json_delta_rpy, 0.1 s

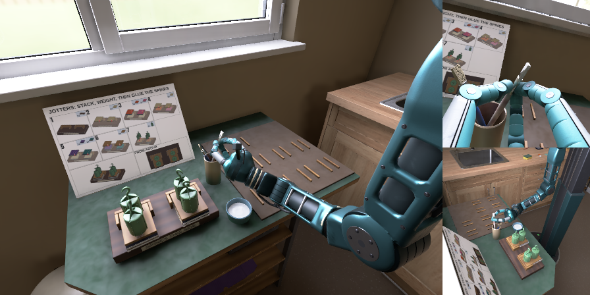R 473 198 146, 93 35 10, 36 -88 -31, 1, tips 0 -14 151, 4 2 152, -6 4 152. Base. Camera -103 266 551, 80 -10 -59, -14 -99 -2

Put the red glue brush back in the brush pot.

{"arm": {"position": {"x": 0.5, "y": 1.1, "z": -3.2}, "grip": 0.07, "index": {"index_x": 0.7, "index_y": 0.3, "index_z": 1.1}}}
